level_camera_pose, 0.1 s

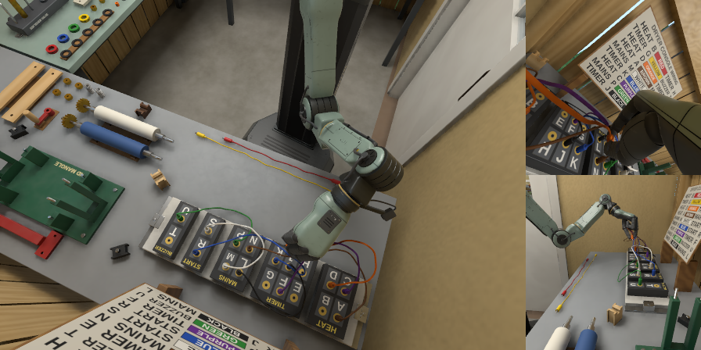R 92 656 108, -41 91 -3, -54 -27 -80, 0, tips 18 42 149, 22 69 151, 8 54 76, -14 52 67. Base. Camera 852, 2 91 41, 100 -2 0
R523664277459591497446473420000t500500500i500500500m500500500r500500500 B500500500

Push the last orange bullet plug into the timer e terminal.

R523664271474596493444479420000t503514496i502486496
